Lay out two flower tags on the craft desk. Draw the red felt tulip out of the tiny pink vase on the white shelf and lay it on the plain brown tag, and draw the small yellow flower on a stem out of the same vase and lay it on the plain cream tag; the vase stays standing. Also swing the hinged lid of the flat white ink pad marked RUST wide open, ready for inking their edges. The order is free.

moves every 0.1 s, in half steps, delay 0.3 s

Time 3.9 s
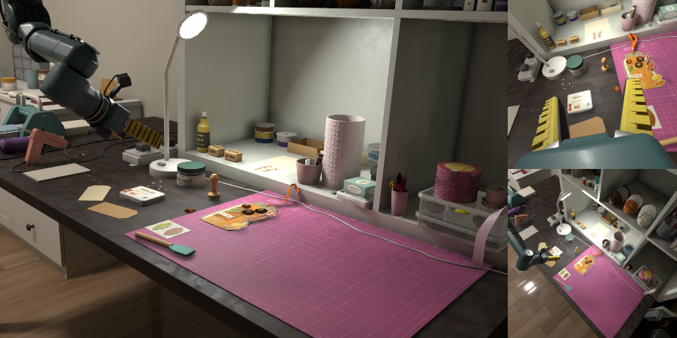C516 R436566538550558565579500439092e367506559

B486500500
hold
hold
hold
hold
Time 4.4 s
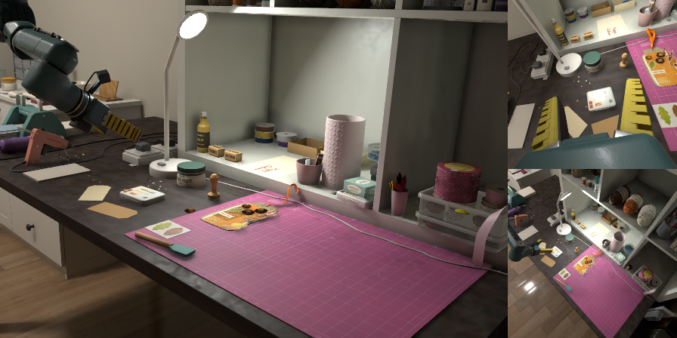C516 R423566550550558565579500438092e354506572

hold
hold
R500508500e500508500
R500520500e500520500
R500534500e500534500
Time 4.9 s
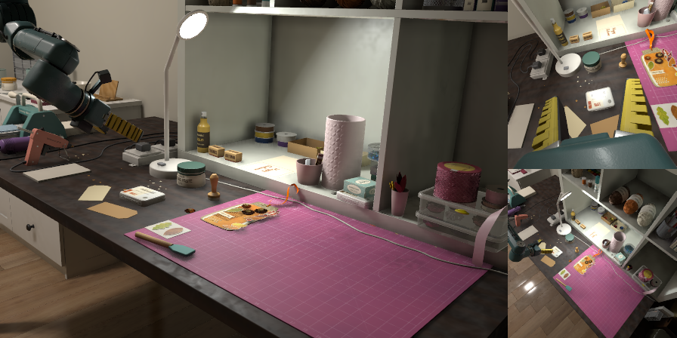C516 R423566550550558565579500438092e354506571

R500546500e502542499
R500554500e502546499
R500550500e500546500
R500544500e500544500
R500542500e500542500
